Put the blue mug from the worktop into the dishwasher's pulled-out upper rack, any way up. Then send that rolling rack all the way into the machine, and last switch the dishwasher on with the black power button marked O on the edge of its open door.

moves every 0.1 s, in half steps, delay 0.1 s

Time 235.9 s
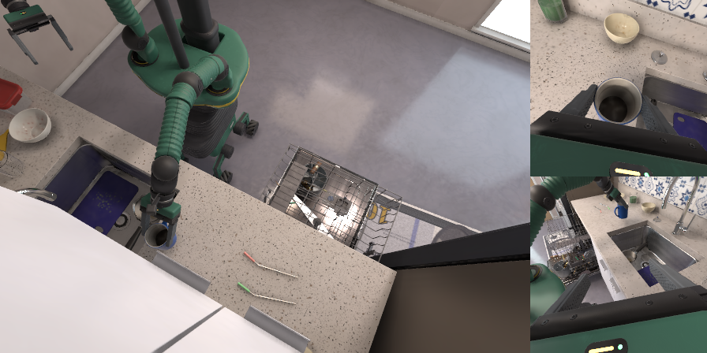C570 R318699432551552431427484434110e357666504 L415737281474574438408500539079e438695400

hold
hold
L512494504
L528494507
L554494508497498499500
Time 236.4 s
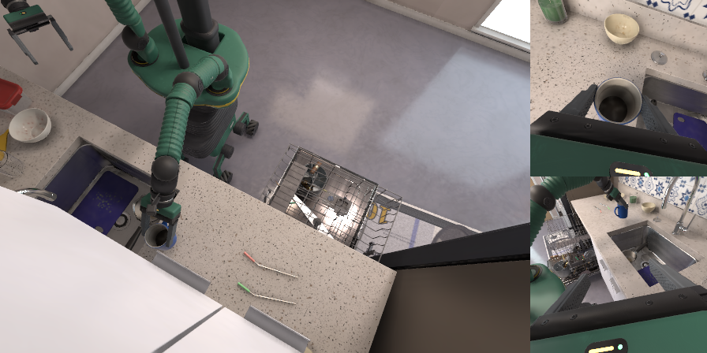C570 R318699432551552431427485434110e357666504 L416736281474574438408500539079e439695400

L577494507497496499500
L596496511499494498500
L607496513499494498500
L613494515497494499500
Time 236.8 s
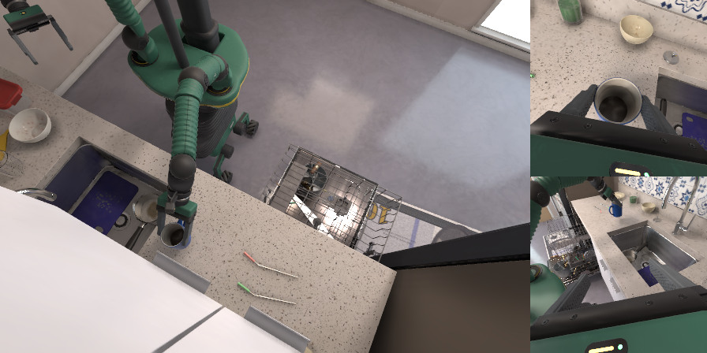C570 R318699432551552431427485434110e357666504 L430736282476574437407501536079e444692403

L611494518497494499500
L611494523499492498500
L610496525499492498500
L609496528499494498500
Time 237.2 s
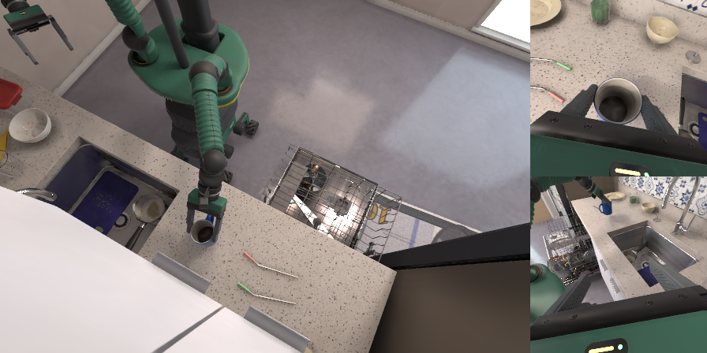C570 R319699432551552431427484434110e357666504 L454736284480573435405502532079e453688406

L608494532499494496500
L607494535499494496500
L606496539499494498500
L603494542499494498500
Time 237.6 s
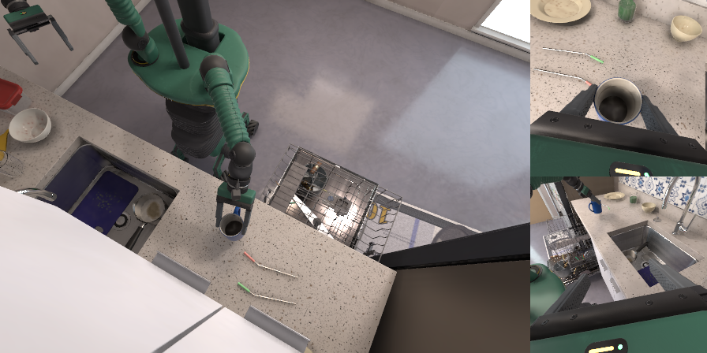C570 R319699432551552432427484434110e357666504 L480737291484573433404504527079e464686410

L603494547499494498500
L600496550499494498500
L599496553499494496500
L596496558497494497500
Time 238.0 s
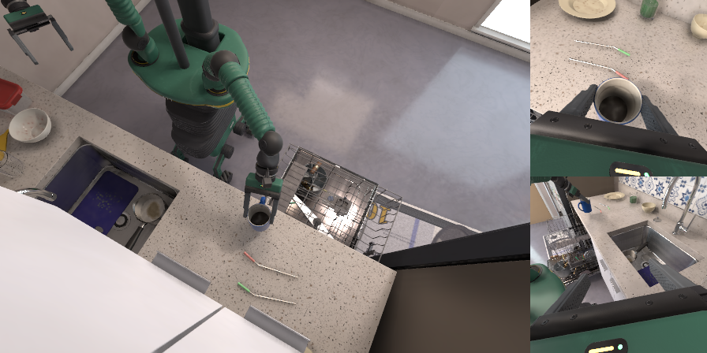C570 R319699432551552432427484434110e357666504 L503737300488573432403505523079e472685415

L595496560499494498500
L594496563499492498500
L593496566499492498500
L590496569499494498500
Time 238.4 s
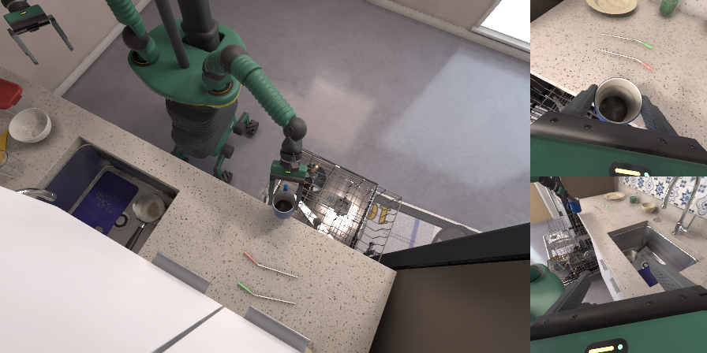C570 R319699432551552432427484434110e357666504 L523737313493572431402507518079e478684420

L585496568499494496500
L577496563499494496500
L566496556499494498500
L545496541
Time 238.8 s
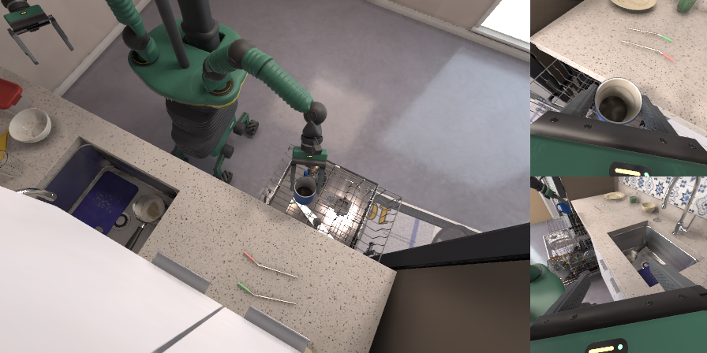C570 R319699432551552432427484434110e357666504 L541738326497572430401509514079e484684424

L527496526
L512494515499498498500
hold
hold
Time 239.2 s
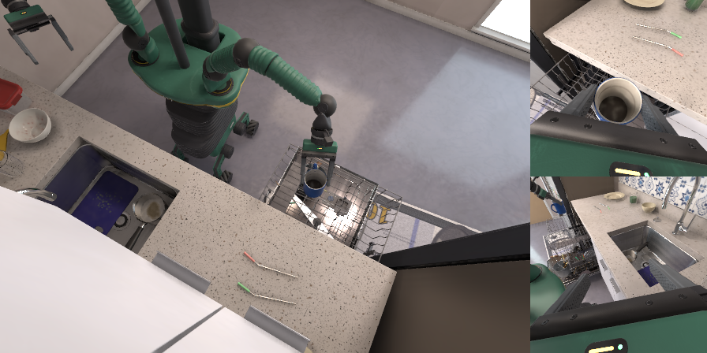C570 R319699432551552432427484434110e357666504 L547738330498571430401509512079e486684426

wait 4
L497494503
hold
hold
hold
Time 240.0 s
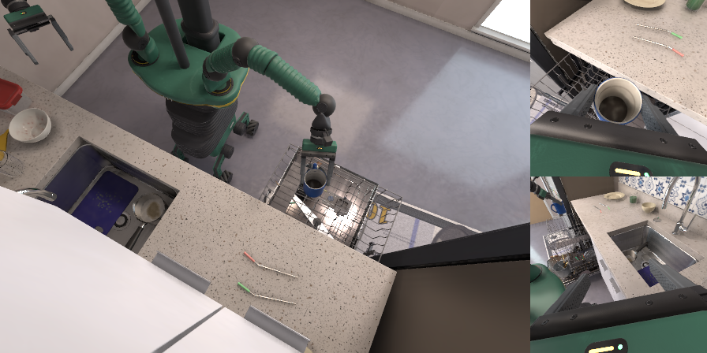C570 R319699432551552431427484434110e357666504 L546738330498571430401509512079e485684426

R499500503
R499508503e500510500 L498502505e507510506
R498518505e500522500 L498514505e507522506
R498528505e500532500 L500526504498500501500e504534500
R497536503e501538502 L499534503e502540499
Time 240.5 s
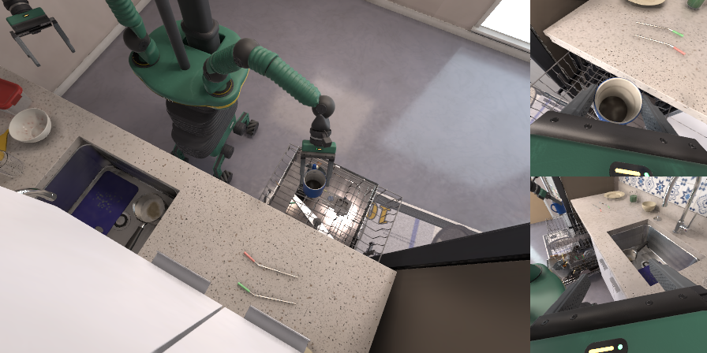C570 R319703432551552432427484434110e357670504 L546742330498571430401509512079e486688426

R499546503e501542502 L499544503e502544499
R499552503e503544501 L497546503e502544499
R498546505e502544499 L497542503e502544499
R498544505e500544500 L499538503e502544499
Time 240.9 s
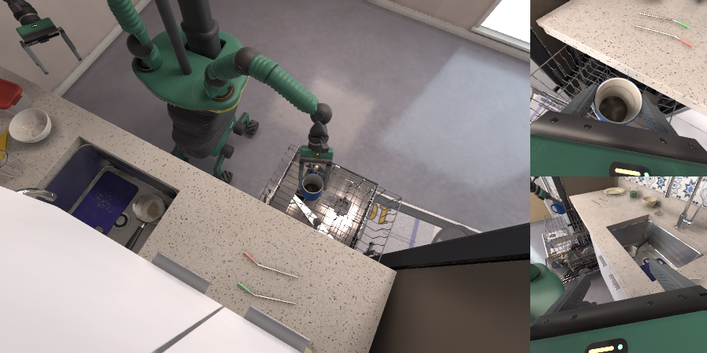C570 R319713432551552431427485434110e357676504 L546751330498571430401509512079e486695426

R497542503e501542502 L500538504e502544499
R499538503e501542502 L498534505e500542500
R499538503e502542499 L500534504e500542500
R498540505e502542499 L499536503e501544497
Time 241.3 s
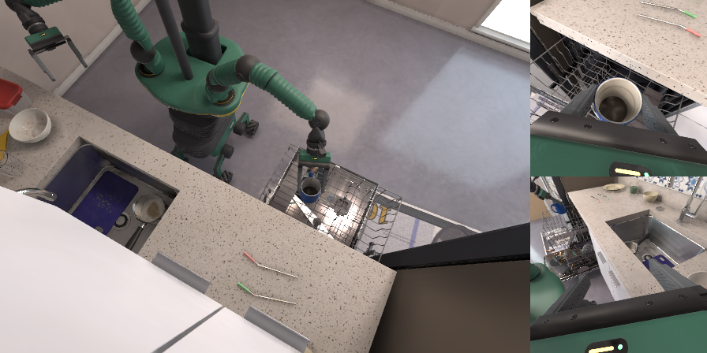C570 R319723432551552431427484434110e357688504 L546762330498571430401509512079e486706426

R497540503e501542502 L499536503e502544499
R499540503e501542502 L497536503e500542500
R499538503e501542502 L498532505e500542500
R498538505e500542500 L499534503e502544499
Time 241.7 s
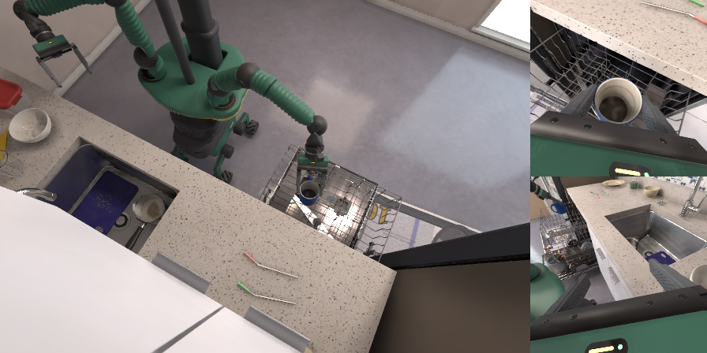C570 R319731432551552431427484434110e357695504 L546770330498571430401509512079e486713426

R500538504e502542499 L499534503e502544499
R499542503e500542500 L499538503e502544499
R499540503e500542500 L500536504e500542500
R497538503e500542500 L498536505e500542500
